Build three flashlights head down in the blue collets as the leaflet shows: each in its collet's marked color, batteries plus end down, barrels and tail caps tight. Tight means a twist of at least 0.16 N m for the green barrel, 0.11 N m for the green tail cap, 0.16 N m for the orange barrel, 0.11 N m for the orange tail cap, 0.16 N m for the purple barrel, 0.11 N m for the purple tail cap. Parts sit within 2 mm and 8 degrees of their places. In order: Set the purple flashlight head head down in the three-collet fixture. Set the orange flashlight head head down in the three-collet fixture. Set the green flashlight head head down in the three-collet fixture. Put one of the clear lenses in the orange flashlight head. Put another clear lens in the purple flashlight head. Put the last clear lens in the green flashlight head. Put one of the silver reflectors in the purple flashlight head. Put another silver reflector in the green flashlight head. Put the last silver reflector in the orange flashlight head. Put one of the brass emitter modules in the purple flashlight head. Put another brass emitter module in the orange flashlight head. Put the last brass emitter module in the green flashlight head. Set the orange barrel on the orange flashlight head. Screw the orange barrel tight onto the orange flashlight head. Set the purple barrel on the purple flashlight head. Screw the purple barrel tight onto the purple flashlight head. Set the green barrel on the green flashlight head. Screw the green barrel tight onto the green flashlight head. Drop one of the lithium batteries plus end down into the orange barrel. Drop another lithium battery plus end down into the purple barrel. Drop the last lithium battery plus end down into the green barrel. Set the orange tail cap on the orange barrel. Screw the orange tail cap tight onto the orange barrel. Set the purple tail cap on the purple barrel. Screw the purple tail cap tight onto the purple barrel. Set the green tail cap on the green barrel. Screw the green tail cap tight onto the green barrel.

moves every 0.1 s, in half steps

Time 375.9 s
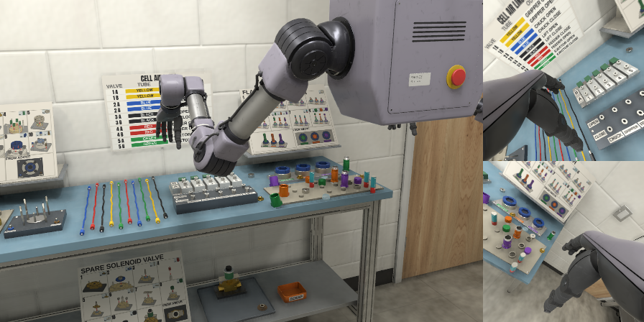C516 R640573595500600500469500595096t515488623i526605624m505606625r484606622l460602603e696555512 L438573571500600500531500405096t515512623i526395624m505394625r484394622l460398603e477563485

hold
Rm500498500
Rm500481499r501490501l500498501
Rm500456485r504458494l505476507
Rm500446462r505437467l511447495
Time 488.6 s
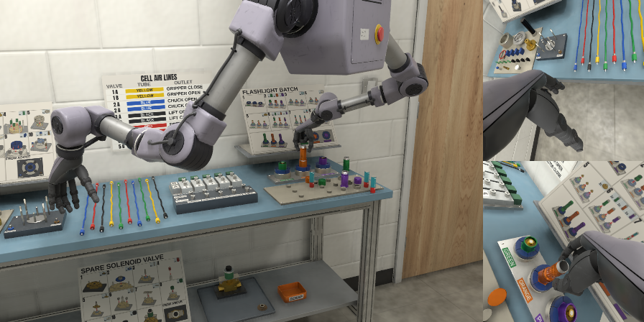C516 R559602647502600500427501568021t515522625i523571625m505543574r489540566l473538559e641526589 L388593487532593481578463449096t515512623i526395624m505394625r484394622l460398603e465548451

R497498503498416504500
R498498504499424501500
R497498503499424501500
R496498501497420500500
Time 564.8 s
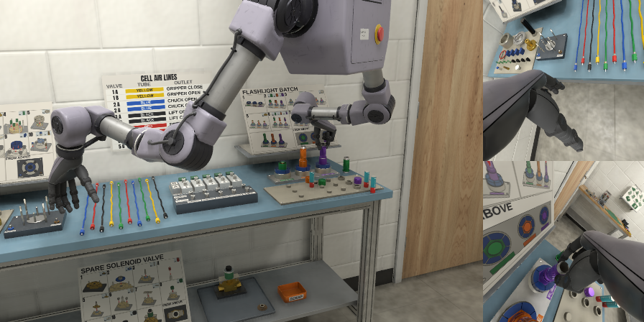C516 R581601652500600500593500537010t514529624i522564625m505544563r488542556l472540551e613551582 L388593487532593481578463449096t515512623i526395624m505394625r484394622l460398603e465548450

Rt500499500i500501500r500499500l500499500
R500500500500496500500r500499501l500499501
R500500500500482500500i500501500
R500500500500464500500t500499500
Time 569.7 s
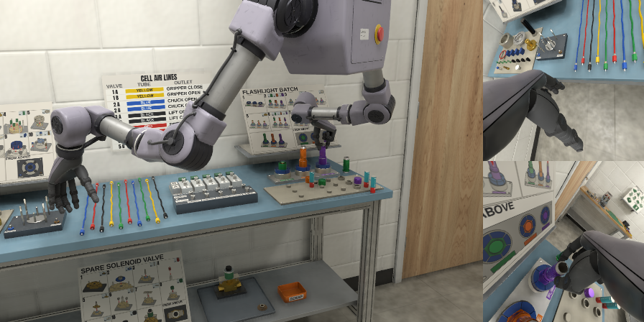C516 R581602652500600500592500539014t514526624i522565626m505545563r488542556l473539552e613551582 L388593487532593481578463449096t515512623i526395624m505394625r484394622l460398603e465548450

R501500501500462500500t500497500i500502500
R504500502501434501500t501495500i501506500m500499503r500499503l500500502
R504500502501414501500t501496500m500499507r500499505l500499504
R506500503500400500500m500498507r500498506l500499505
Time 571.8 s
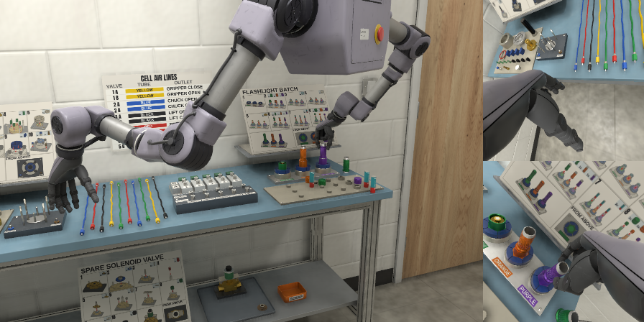C516 R581602654500600500444500583015t515525624i522567626m505544574r489540566l473537559e646498604 L388593487532593481578463449096t515512623i526395624m505394625r484394622l460398603e465548450

Rt500503500i499495500
R500498500500504500500t500503500i499495500
R499498501501518501500t500499500i500498500
R500500500501538501500t501504499i500495498m500500499r500500499l500500499
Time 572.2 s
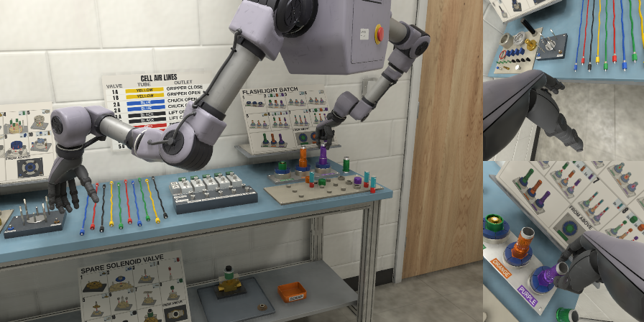C516 R581601654499600500449499586013t515526624i522564626m505544574r489540566l473537559e646498603 L388593487532593481578463449096t515512623i526395624m505394625r484394622l460398603e465548450

R502502496500566500500t501509498i499491497m500500497r500500497l500500498
R502502496499588499500t502512497i499490496l500500497
R499502493499598499500t502512497m500500497r500500497
R497502491499602499500t503512497i499490497m500500497r500500497l500500498
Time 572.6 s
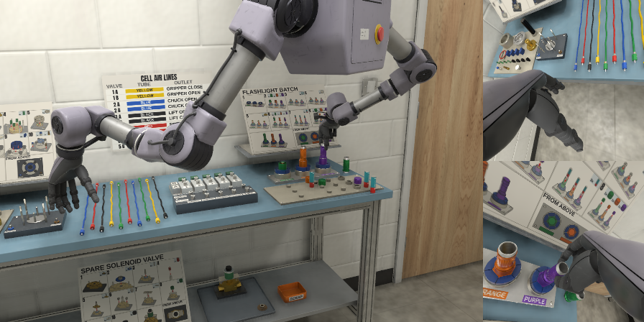C516 R582602654499600500502500600011t514528624i522563625m505544571r489540563l473537557e645521587 L388593487532593481578463449096t515512623i526395624m505394625r484394622l460398603e465548450

R497502491499604499500m500500497r500500497l500500498
R496502493499604499500i499489497m500500497r500500497l500500498
R495502494499602499500m500500497r500501497l500500498
R495502494499600499500
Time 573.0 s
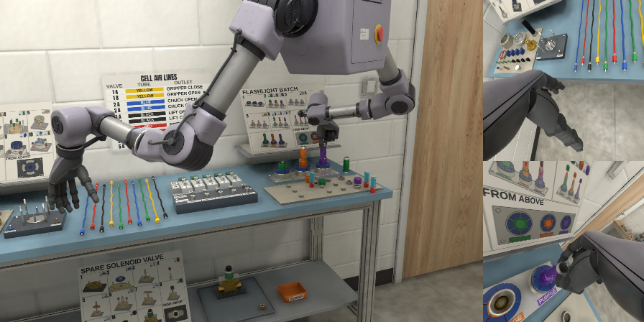C516 R582601653499600500561501579010t514528624i522564625m505544568r489540559l473537554e626545579 L388593487532593481578463449096t515512623i526395624m505394625r484394622l460398603e465548450

R496500496500582497500m500500497r500501498l500501498
R497502497500560497500
R499502499499532499500
Rm500501498r500501499l500501499
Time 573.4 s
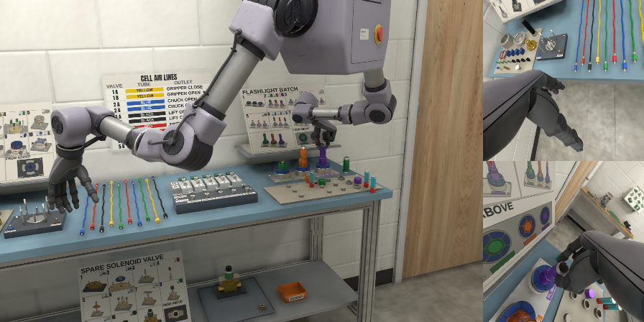C516 R581601652499600501593500538010t514528624i522563625m505544564r488541557l473538552e613551582 L388593487532593481578463449096t515512623i526395624m505394625r484394622l460398603e465548451

hold
R499502499t504509498i499490497r500501499l500501499
Rt503507499i499492498
Rt501502499i500497499
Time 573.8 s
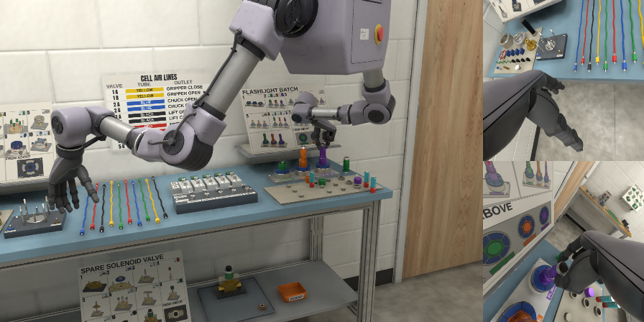C516 R581601652500600500593500537011t514528624i522563625m505545563r488542556l472539551e613551582 L388593487532593481578463449096t515512623i526395624m505394625r484394622l460398603e465548450

Rt499500500i500501500r500499501l500499501
Rt499500500
R500502500500496500500t500499500
R500500500500478500500i500501500
R503500500500456500500t500497500i500503500
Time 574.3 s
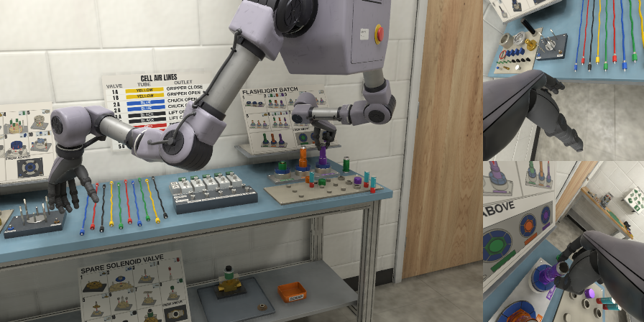C516 R581602652500600500592500539014t513527624i522565626m505545563r488542557l473539552e614551581 L388593487532593481578463449096t515512623i526395624m505394625r484394622l460398603e465548450

R504500502500432500500t500495500i500506500m500499504r500499502l500500502
R506500503500412500500t501496500m500498507r500499505l500499504
R504498504501402501500i500502500m500498507r500499506l500499505
R503498503501402501500m500500506r500499506l500499504
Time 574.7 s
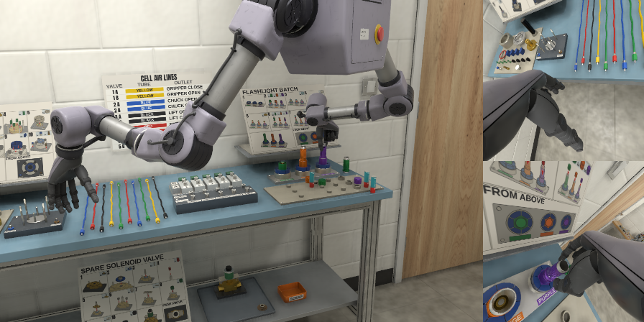C516 R582602653500600500554500584020t514522624i523571626m505543569r489540561l473538556e630542579 L388593487532593481578463449096t515512623i526395624m505394625r484394622l460398603e465548450

R501498504501400501500m500501505l500500503
R500498506501400501500r500500503l500500502
R500498506501400501500
R500498506500404503500
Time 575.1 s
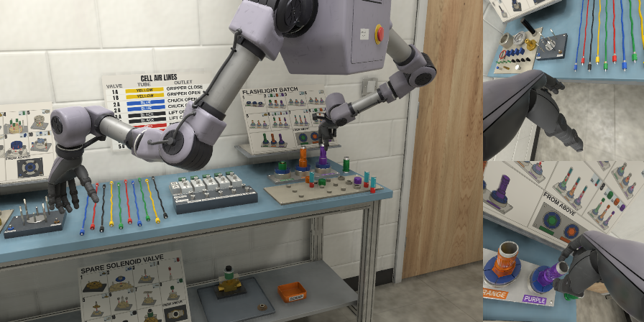C516 R582602654501600501495499600020t514522624i523571626m505544574r489540566l473537559e647517589 L388593487532593481578463449096t515512623i526395624m505394625r484394622l460398603e465548451

R497500503500420503500
R496500501499436501500
R496502498496464501500
R500502500
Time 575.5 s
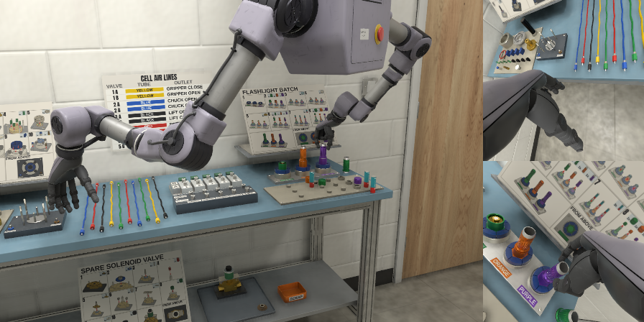C516 R581601654500600501444500583021t514522624i523571626m505544574r489540566l473537559e646498603 L388593487532593481578463449096t515512623i526395624m505394625r484394622l460398603e465548450

R501502501499498501500
hold
hold
hold
hold
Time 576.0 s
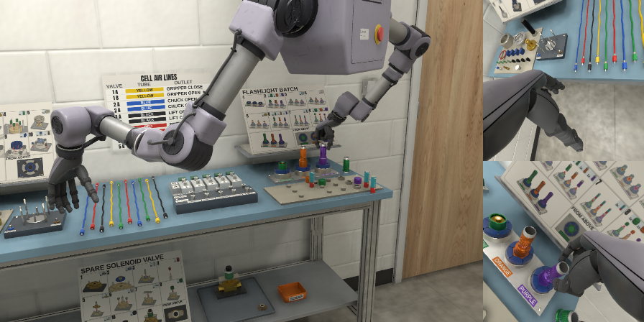C516 R581602654500600500444500583021t514522624i523571626m505544574r489540566l473537559e646498604 L388593487532593481578463449096t515512623i526395624m505394625r484394622l460398603e465548450

R500500500500502500500t501502501i500496500
Rt501504501i500495500
R500500500500502500500t500504500i499495500
Rt500506500i500495500
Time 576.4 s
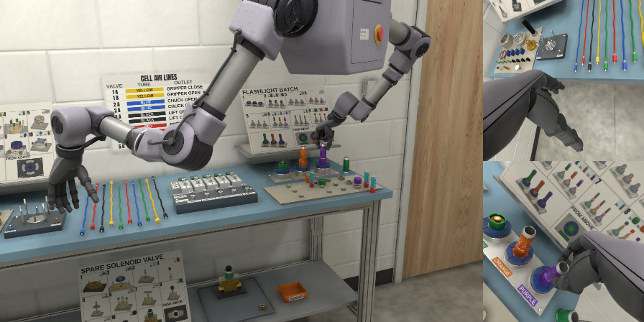C516 R581602654500600500445500583015t515525625i522566626m505544574r489540566l473537559e646498603 L388593487532593481578463449096t515512623i526395624m505394625r484394622l460398603e465548450

Rt500505500i500495500
R499498499500504500500t500505500i500499500
R500498500500518500500t500503499i499495499
R500500500500538500500t501507498i499491497m500500498r500500498l500500498
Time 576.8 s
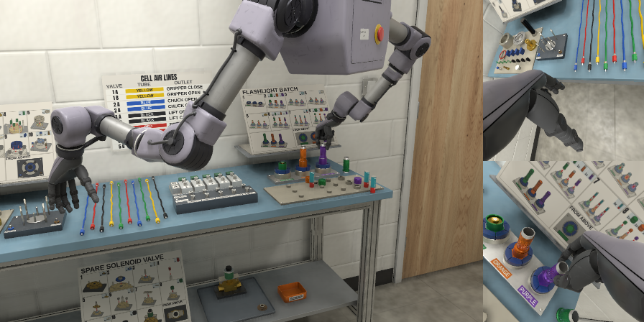C516 R581601654500600500449500586012t515528625i522565626m505544574r489540566l473537559e646499602 L388593487532593481578463449096t515512623i526395624m505394625r484394622l460398603e465548450

R500502497500566500500t502511497i499487496m500500497r500500497
R500502494500588500500m500500497r500500497l500500497
R500502492500598500500t503513496i499488496m500500497r500500497
R499502493499600499500t503513497m500500497r500500497l500500498
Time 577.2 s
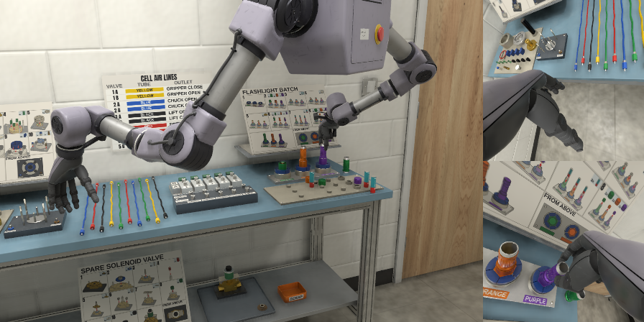C516 R581602654499600500493500600010t514528624i522563626m505544571r489540563l473537556e645522587 L388593487532593481578463449096t515512623i526395624m505394625r484394622l460398603e465548450

R496502493499604499500m500500497r500500497l500500498
R496500493499602499500
R497502494500602497500m500500497r500501497l500501498
R496502496500598497500
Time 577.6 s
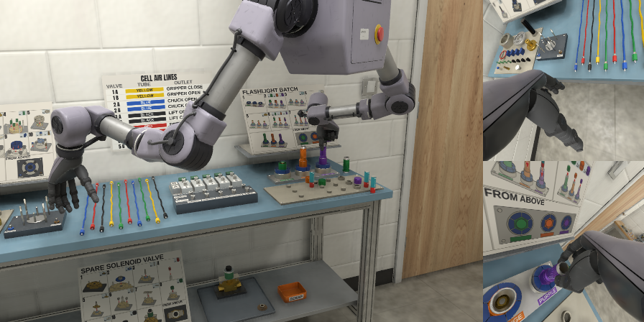C516 R581602653499600500567501574010t513529624i522563626m505544567r489540559l473538554e626545579 L388593487532593481578463449096t515512623i526395624m505394625r484394622l460398603e465548450

R494502497499582499500m500500497r500501498l500501498
R497502497499560499500
R500502497499534499500t504512497m500501498r500501499l500501498
hold
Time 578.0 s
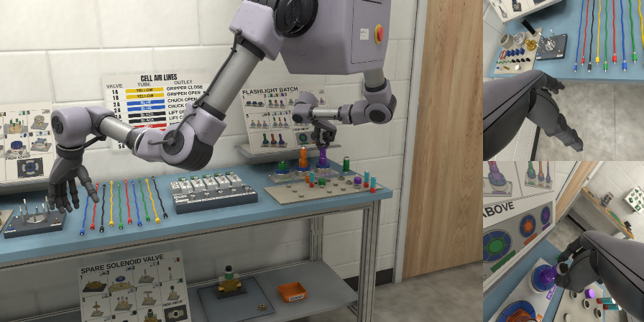C516 R581602652499600500592501538010t514528624i522563625m505544564r488542557l473539552e613551582 L388593487532593481578463449096t515512623i526395624m505394625r484394622l460398603e465548451

hold
hold
Rt502506499i500494499
R500502500t499500500i500499500
R500502500500498500500t500499500i500501500
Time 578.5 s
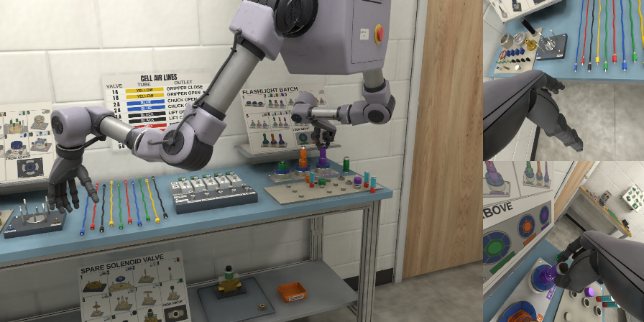C516 R581602652500600500593500537012t513527625i522564626m505545563r488542557l472539551e613551582 L388593487532593481578463449096t515512623i526395624m505394625r484394622l460398603e465548450

R500502500500496500500
R500502500500480500500t501499500i500501500
R501500501500460500500
R504500502500432500500t500495500i500504500m500500501r500500501l500500501
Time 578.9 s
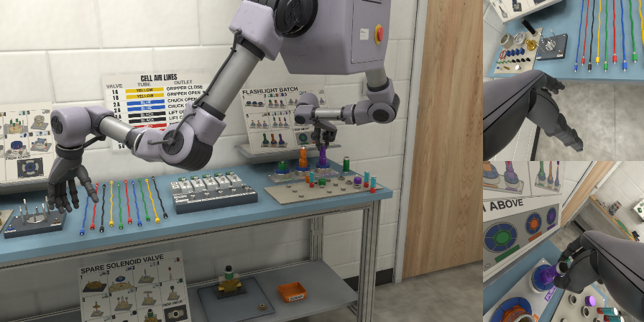C516 R581602652500600500584500555015t514526625i522566626m505545563r488542557l472539551e616550580 L388593487532593481578463449096t515512623i526395624m505394625r484394622l460398603e465548450

R506500503500414500500t500495500i500506500m500499505r500499504l500499504
R506500503501402501500m500500506r500498506l500499504
R503498503501400501500t501499500i500502500m500500506r500498506l500499505
R501498504501400501500m500500505r500499505l500499505
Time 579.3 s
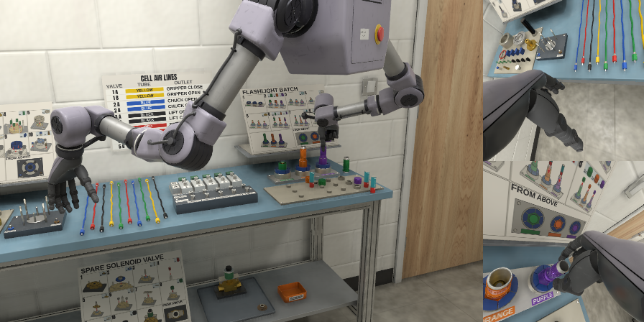C516 R582602653501600500530500595021t515522625i523572626m505544570r489540563l473538556e636537580 L388593487532593481578463449096t515512623i526395624m505394625r484394622l460398603e465548450

R500498506501402501500m500499505
R500498506501402501500
R500498506500402503500r500500501
R497498503500418503500
